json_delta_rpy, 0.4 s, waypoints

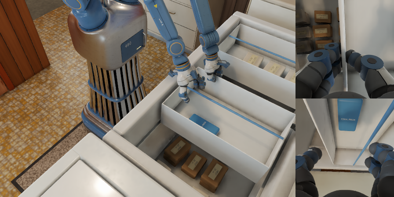R 633 -133 940, 50 0 -87, 0 100 0, 78, tips 0 -51 116, 15 50 117, -15 49 117. L 631 106 834, 34 1 -94, 0 -100 -1, 0, tips 0 10 115, 15 -11 120, -15 -11 120. Camera 929 -812 1730, -40 51 -76, 78 62 0

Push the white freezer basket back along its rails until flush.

{"right": {"position": {"x": -17.6, "y": -120.3, "z": 29.6}, "rotation": {"roll": 0.0, "pitch": 0.1, "yaw": 0.0}, "thumb": {"thumb_x": 0.0, "thumb_y": -0.5, "thumb_z": 0.0}, "index": {"index_x": 0.0, "index_y": -0.4, "index_z": 0.0}, "middle": {"middle_x": 0.7, "middle_y": 0.6, "middle_z": 0.0}}, "left": {"position": {"x": 0.1, "y": -124.9, "z": 1.4}, "rotation": {"roll": -0.4, "pitch": -0.2, "yaw": -0.2}, "thumb": {"thumb_x": 0.0, "thumb_y": -18.7, "thumb_z": -15.4}, "index": {"index_x": 0.1, "index_y": 15.1, "index_z": -9.0}, "middle": {"middle_x": 0.0, "middle_y": 14.1, "middle_z": -8.0}}}
